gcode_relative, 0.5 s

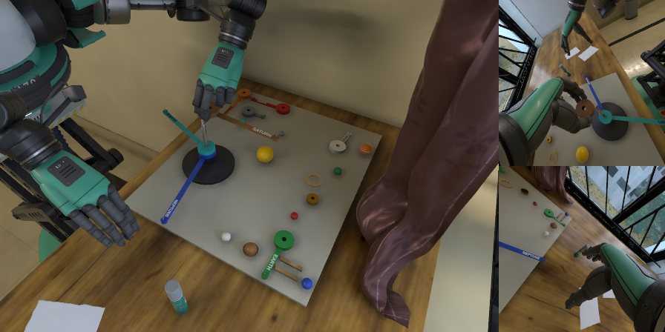R 462 -119 172, 0 0 -100, 100 0 0, 96, tips 15 -12 123, 21 106 124, 4 106 125, -13 107 122, -28 104 102. L 472 183 211, -18 -3 -98, -18 98 1, 36, tips 15 -21 124, 24 -71 125, 6 -73 125, -10 -42 56, -22 -42 51. Base. Camera 835 -269 641, -34 58 -74, 86 50 0

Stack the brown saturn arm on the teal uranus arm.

T2 G91 G1 X-19.4 Y-0.9 Z-15.4 A0.0 B0.0 C0.0 S21.4
